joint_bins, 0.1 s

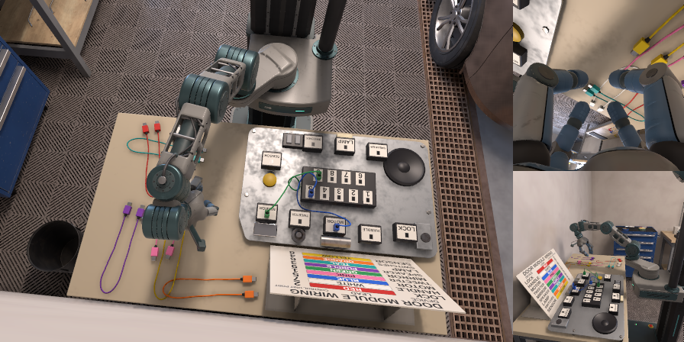R joints 43 -33 47 53 -12 107 104, 561 -182 152, -45 2 -89, -18 -98 7, 42, tips 0 -31 158, 31 0 157, 0 30 157, -30 0 158. Torso joints 593. Base. Camera 830 6 1074, -38 -3 -93, -11 99 1

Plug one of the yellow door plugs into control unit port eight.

126 134 143 109 120 136 160 67 128 128 128 128 128 128 128 128 128 128 128 128 128 128 128 128
